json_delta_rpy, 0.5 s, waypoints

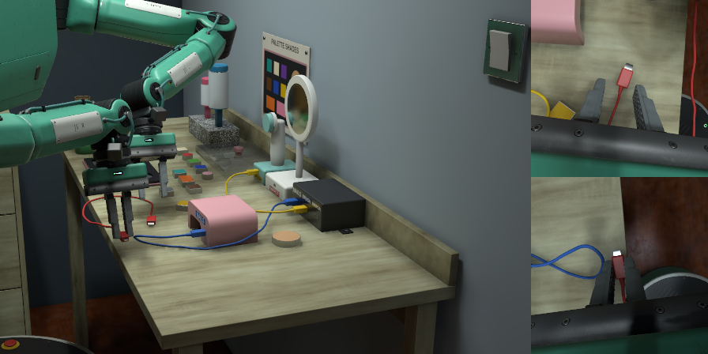R 468 -196 44, 23 -25 -94, -75 -66 -1, 13. L 447 -10 57, 27 -41 -87, -84 -54 -1, 35. Base. Camera 1085 -1416 578, -26 92 -30, 96 28 2

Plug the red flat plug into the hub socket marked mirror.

{"right": {"position": {"x": 0.6, "y": -7.5, "z": 3.0}, "rotation": {"roll": -0.1, "pitch": 0.0, "yaw": -0.1}, "grip": 0.00}, "left": {"position": {"x": -2.4, "y": -2.8, "z": -4.7}}}
